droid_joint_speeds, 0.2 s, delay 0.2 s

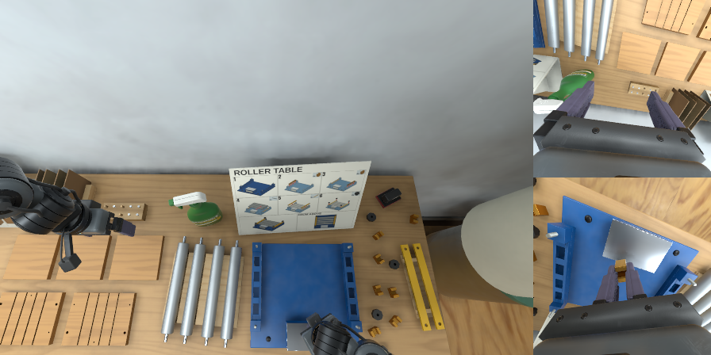R joints -22 42 -58 122 -3 -75 39, 89 -139 115, 0 0 -100, -51 86 0, 17. L joints 39 77 -53 122 -84 -16 131, 329 390 312, 0 0 -100, 0 100 0, 94. Torso joints 707. Base. Head 0 69. Camera 216 0 964, 36 0 -93, 0 -100 0

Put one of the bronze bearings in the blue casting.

[0.40, -0.57, -0.42, -0.35, 0.40, -0.28, 0.49, 0.92, 0.00, 0.00, 0.00, 0.00, 0.00, 0.00, 0.00, 0.00, 0.000, 0.000, 0.000, 0.00, 0.00, 0.00]
